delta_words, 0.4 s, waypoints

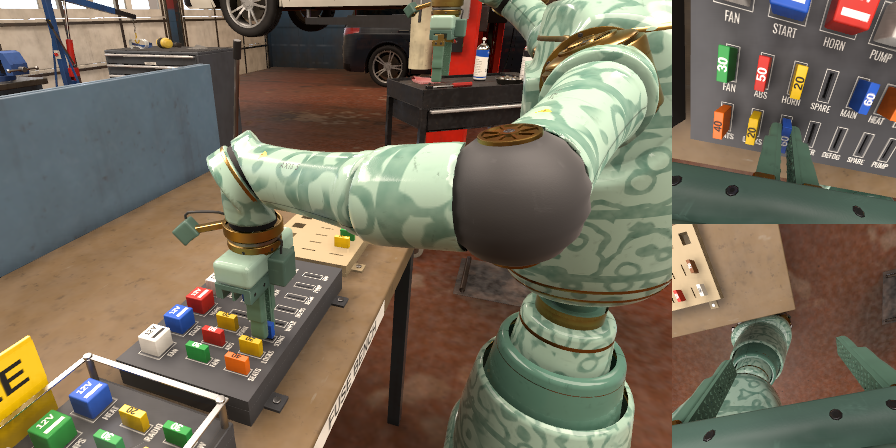R 240 126 1065, 0 100 0, 36 0 93, 110. L -99 366 462, 0 100 0, 36 0 93, 8. Base. Camera 427, 0 43 90, 100 1 0

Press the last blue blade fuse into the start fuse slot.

R left 1 tipaway 0 L right 1 down 5 tipaway 0 close 8 B500500500
